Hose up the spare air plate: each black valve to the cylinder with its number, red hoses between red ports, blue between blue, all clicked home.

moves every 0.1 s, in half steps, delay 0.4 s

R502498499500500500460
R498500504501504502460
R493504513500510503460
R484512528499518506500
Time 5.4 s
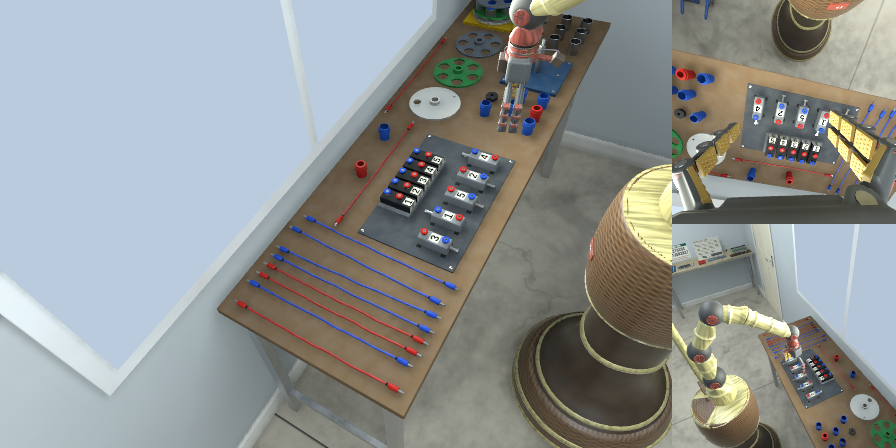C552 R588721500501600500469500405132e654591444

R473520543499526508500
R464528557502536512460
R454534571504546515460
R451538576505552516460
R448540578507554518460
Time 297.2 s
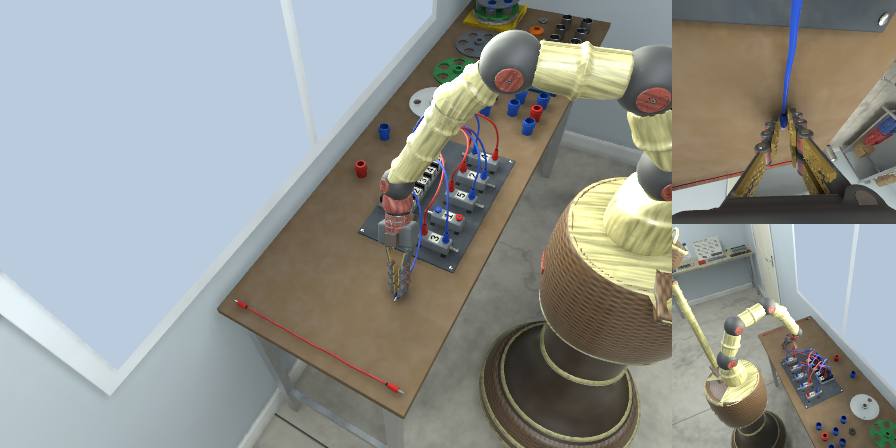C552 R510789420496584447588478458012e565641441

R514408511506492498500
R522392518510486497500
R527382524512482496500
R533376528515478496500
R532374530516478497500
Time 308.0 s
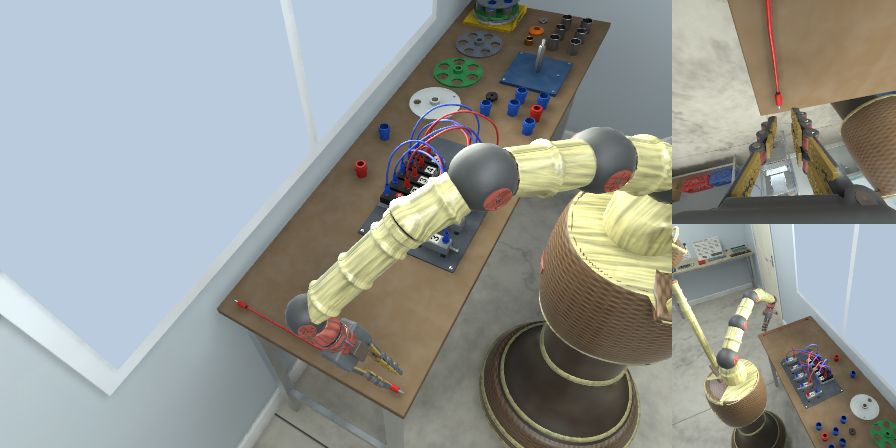C552 R497776355552585489552479583023e544654387

R506510501
R507524502
R510540502500502500500
R507544502500502500500
R507542502
R504532502
R504520502
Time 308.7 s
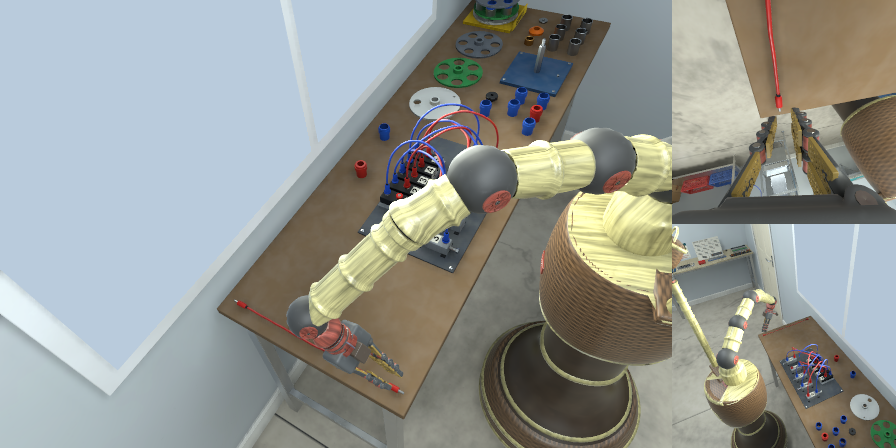C552 R498779355552585489552479583023e544656387

R504512502
hold
hold
hold
hold
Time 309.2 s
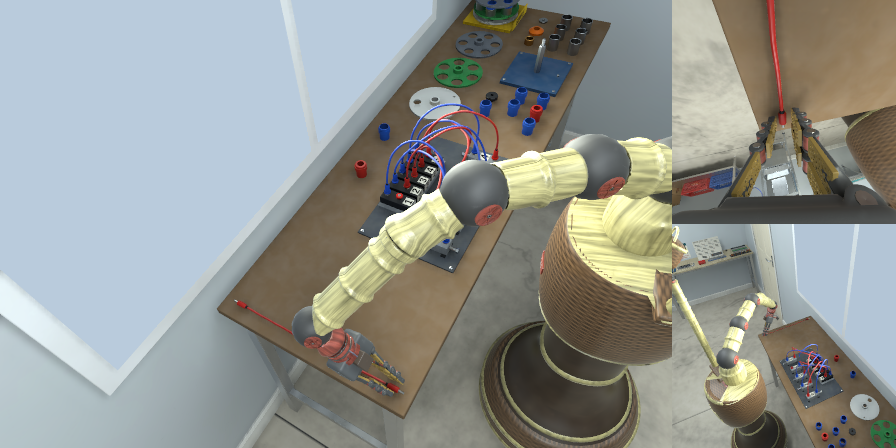C552 R499789355552585488553479582023e542663387

hold
R504500502500500500477
hold
hold
hold
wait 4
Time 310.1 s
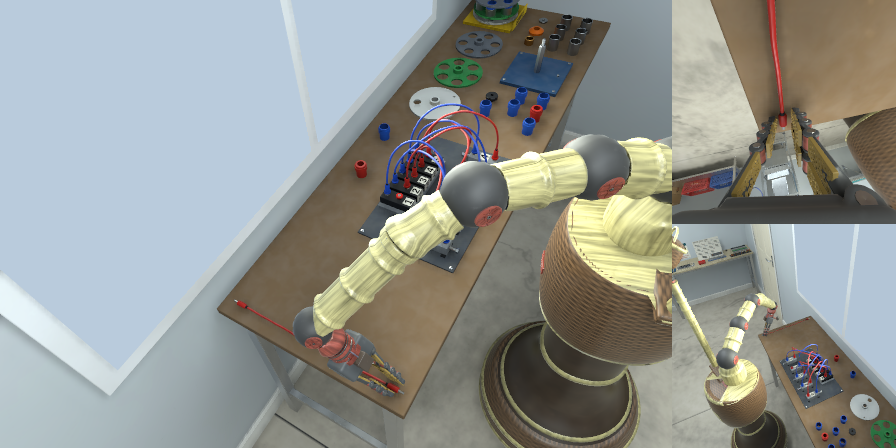C552 R499790355552585488553479582023e542663387

hold
hold
hold
hold
R500494497
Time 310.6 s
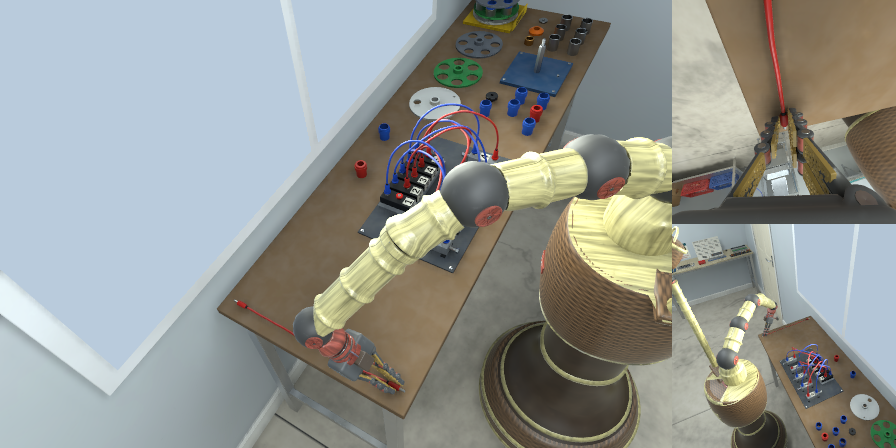C552 R499790356552584489553478582013e542664387

R500486497
R503470503
R505452506500502503500
R510436522502506506500
R515422544507510512500
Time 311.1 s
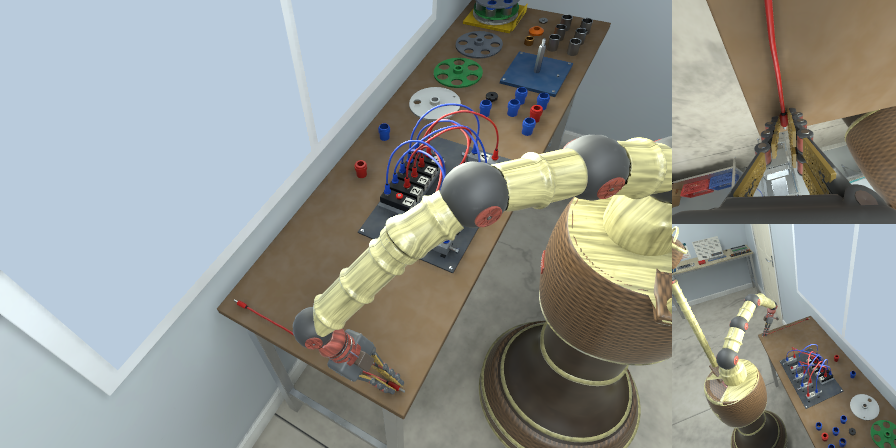C552 R499790355552585488553479582012e542664386

R521414568511516520500
R525414588516522526500
R528422598520526528500
R527426604523528528500
R523434608527528527500
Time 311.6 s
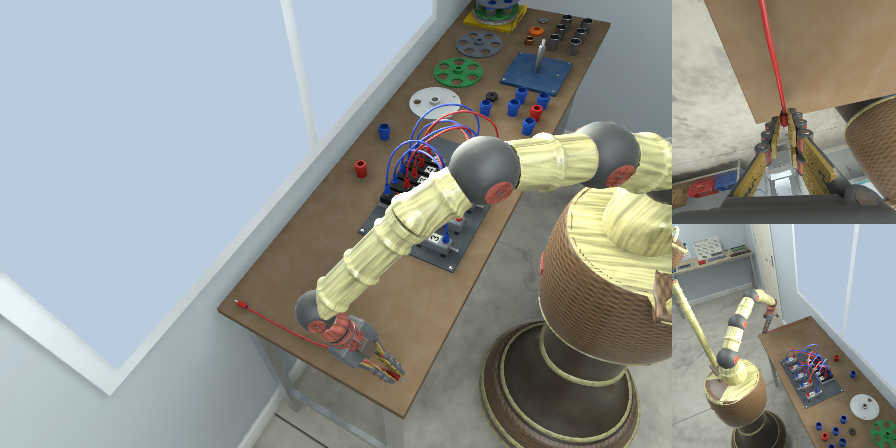C552 R500778360547587488557480580012e547648390

R518444611530530527500
R511458615534532526500
R504470620537534524500
R498484625539536523500
R493498624540536521500
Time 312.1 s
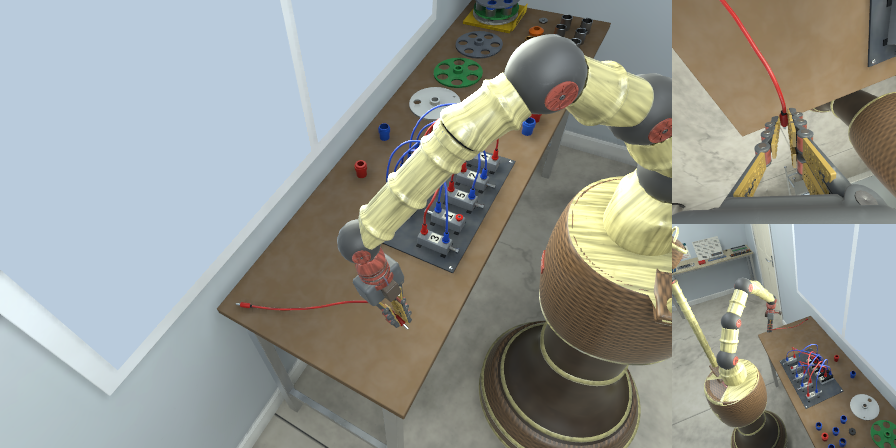C552 R507756388519598498580486558012e571613404

R491506626544538519500
R488506625544538516500
R489504627547538513500
R495498627547538511500
R504494626548538508500
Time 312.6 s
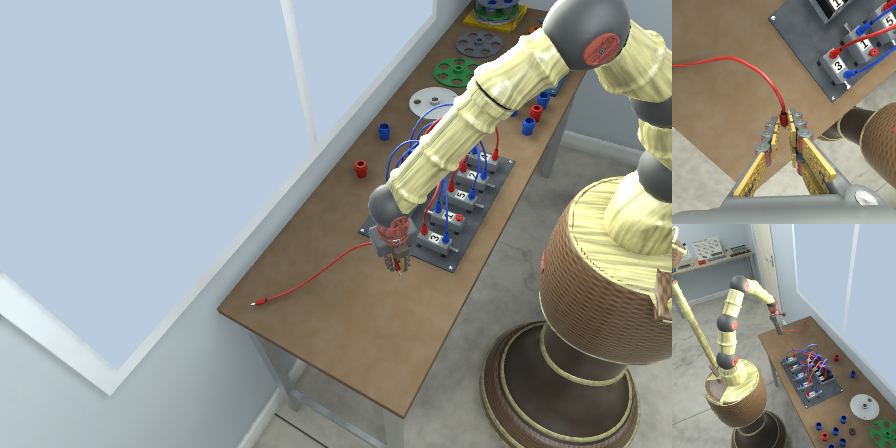C552 R508752416503597523595490529012e577607409

R510490623547538503500
R518496614544534500500
R520506605537526498500
R522520590532518498500
R520530576527510496500
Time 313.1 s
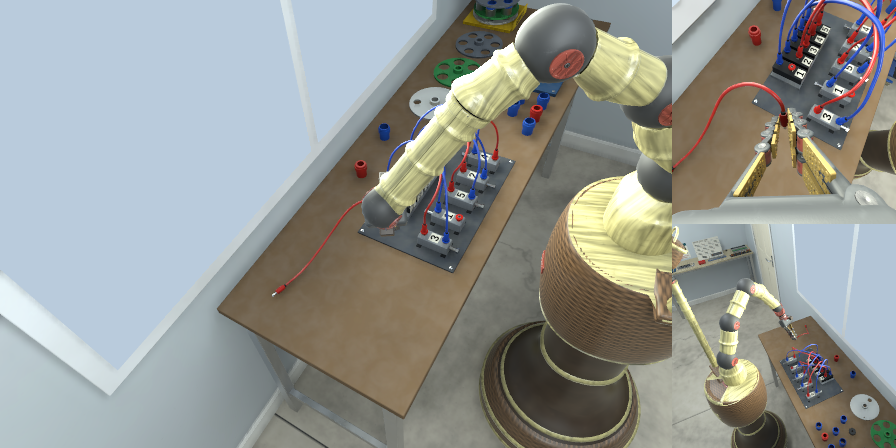C552 R506753449508582557600496492012e569615413

R520536563522506495500
R520538553517502496500
R516536546513500497500
R516532539510500497500
R513522528509500498500
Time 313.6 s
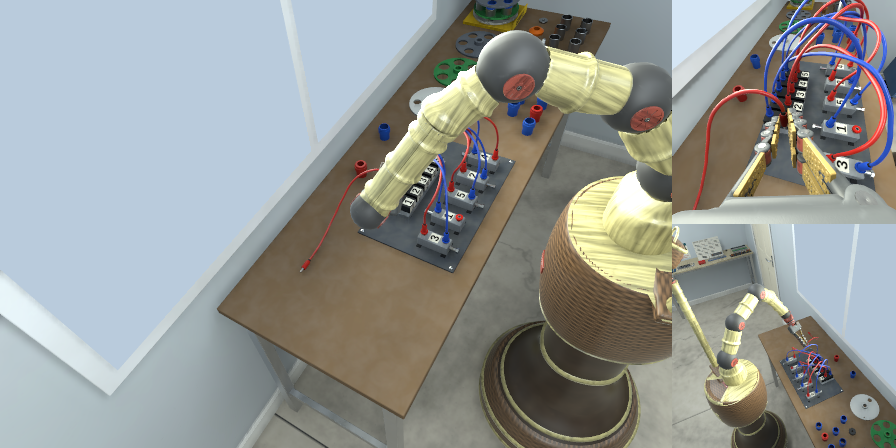C552 R511756474524561575596500471012e558629420

R508514519
R504508512503500500500
hold
hold
hold
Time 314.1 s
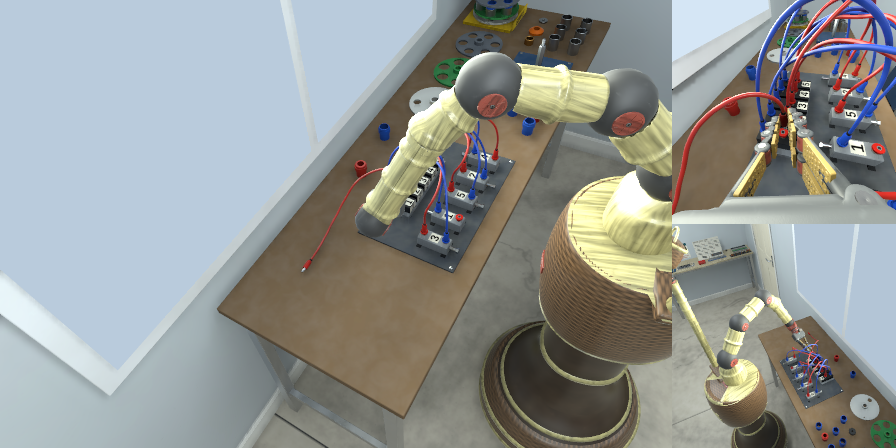C552 R515766485527551582595500469012e552640424

hold
hold
hold
hold
R502502499
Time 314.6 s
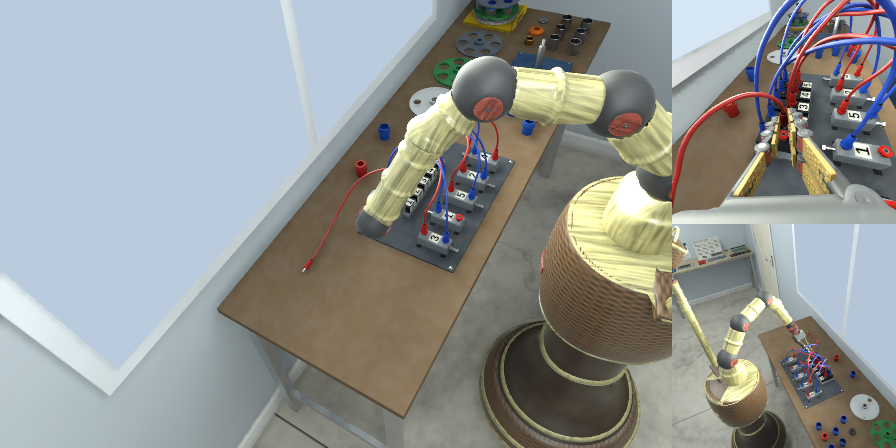C552 R516767487527550582595500469012e551641425

R499508498501500502500
R497512497
R497512497500500503500
R501510502
R503508507
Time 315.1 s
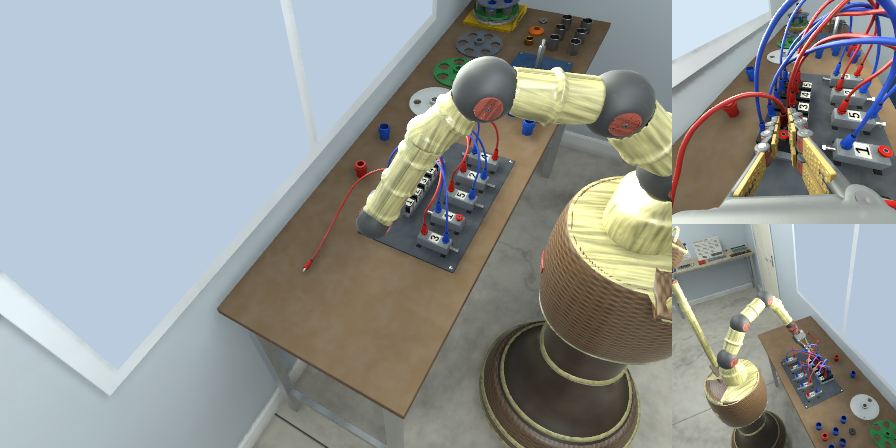C552 R516767486527550582595500469012e551642425

R505506509
R505506506
R504508502
R502512499
R503514500
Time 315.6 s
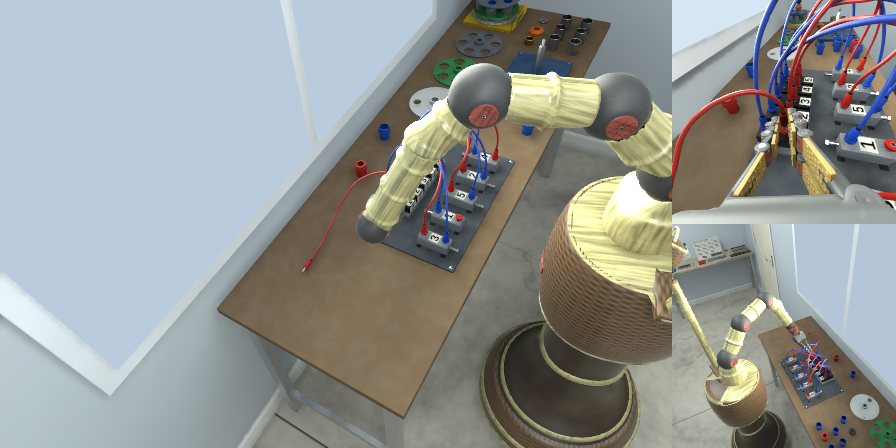C552 R515771486526550582595501469012e550645425

R506518501497498500500
R507526502493498501500
R510532502490500500500
R510536502489500499500
R513540503489500499500
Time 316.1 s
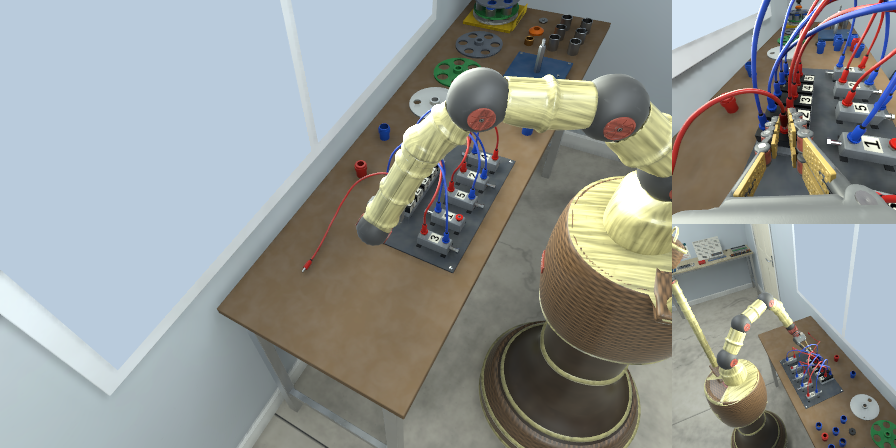C552 R515773487526549583595502469012e549647425

hold
R510528502
R507512502493500501500
R504496502498500501500
R503492500
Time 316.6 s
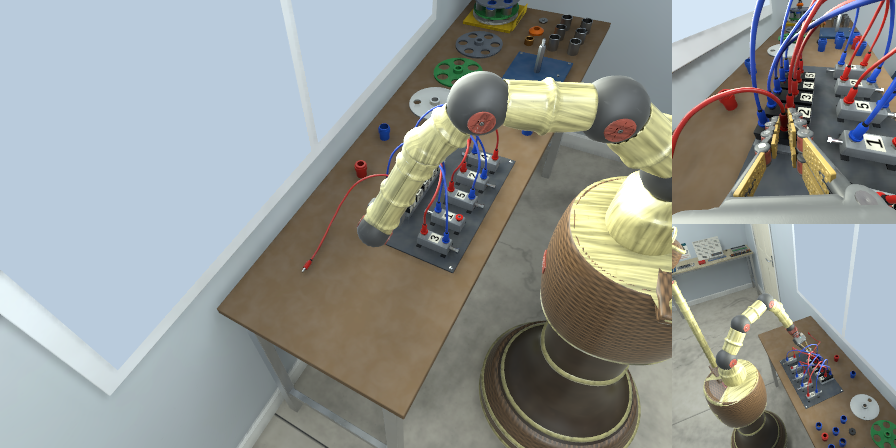C552 R515775487526550583595501470012e548649425

hold
hold
R503496500498500501511
R503498500
hold
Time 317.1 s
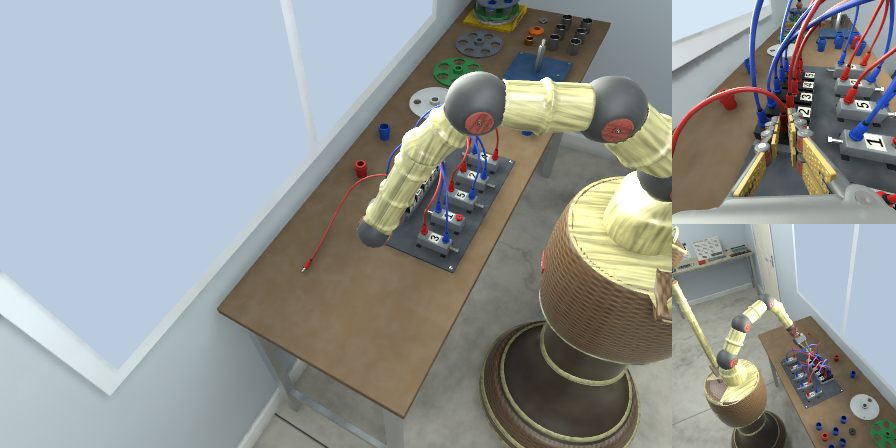C552 R515775487526550582595501469012e548648425

R503500500
hold
R503496500
R501488494
R497478484
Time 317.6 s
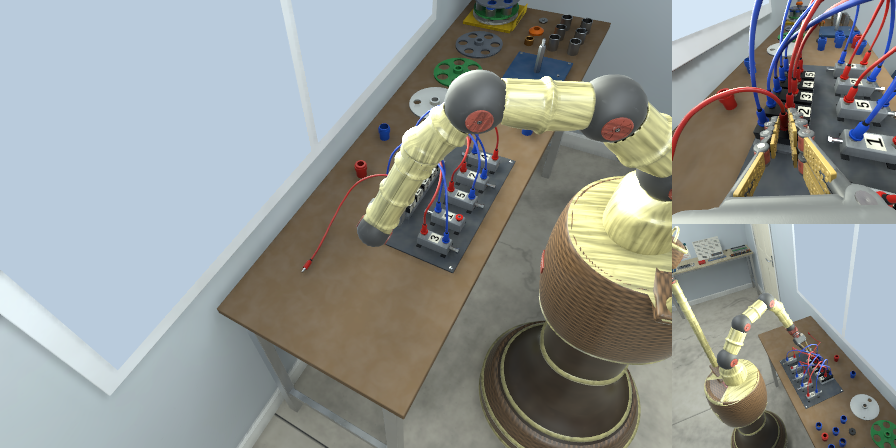C552 R515775487526551582595501469017e548648425

R493470469
R489466455
R484460436496500501500
R477456421488502502500
R472462405474504506500
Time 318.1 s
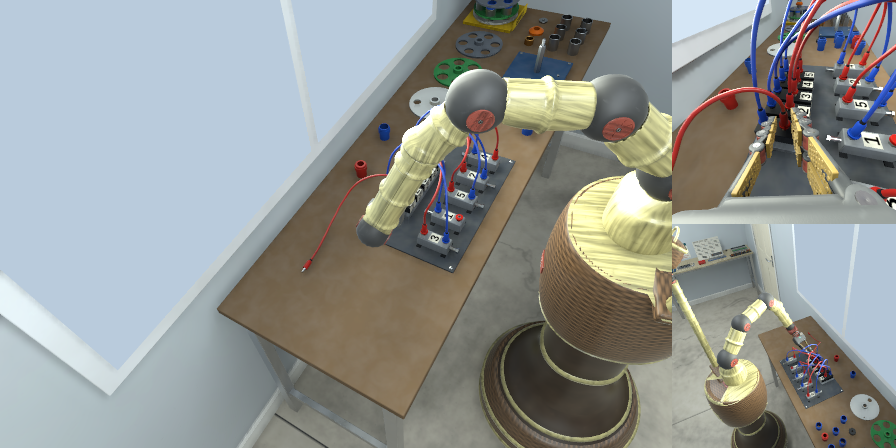C552 R514774485526551582595501469023e549647424

R469476394459508507500
R463484397449510510500
R453488407445510511500
R442488428440512512500
R433488446439512513500
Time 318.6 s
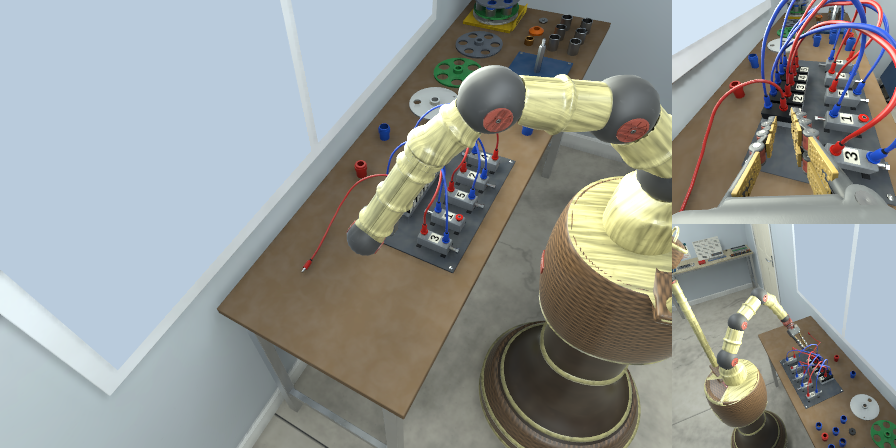C552 R508765466525558577595500468023e552638415

R425488461440514515500
R422490468441514517500
R420492475443514518500
R420492480444516520500
R415496494444518520500
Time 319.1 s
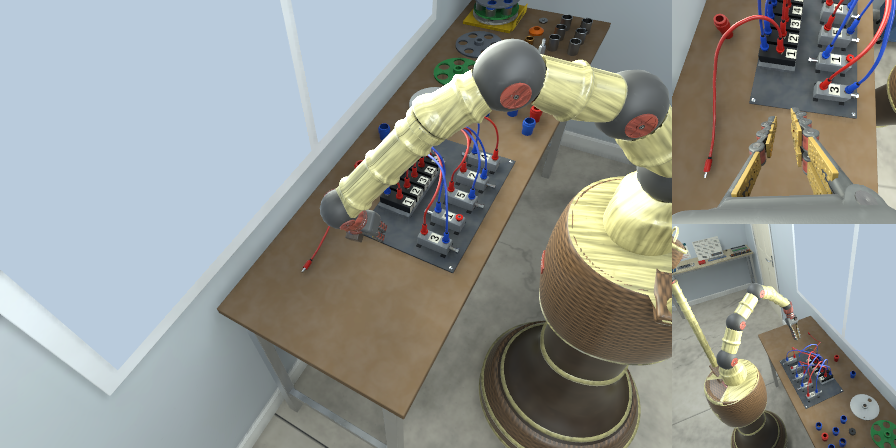C552 R495762444523589539592493461023e557628417

R408500510445518521500
R401508531448516522500
R402512544451516522500
R416526545457516520500
R433538538466512515500
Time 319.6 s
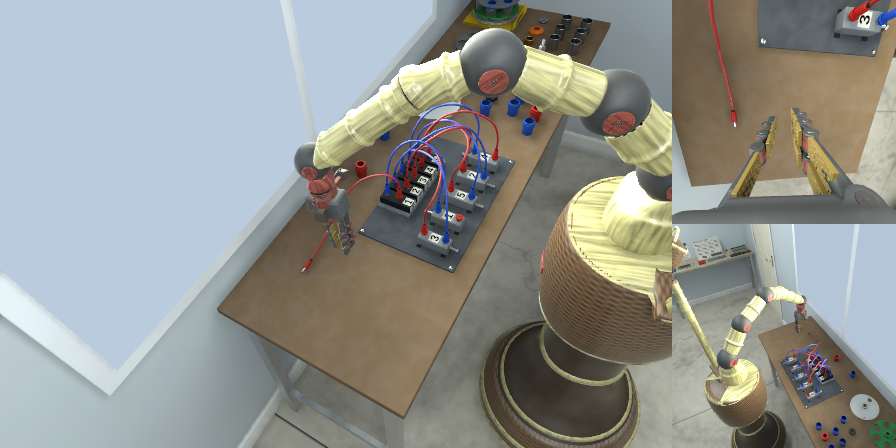C552 R473760438511599488587485454023e553633432

R462542523480508511500
R488540510492504506500
R501528504
R504520502
hold
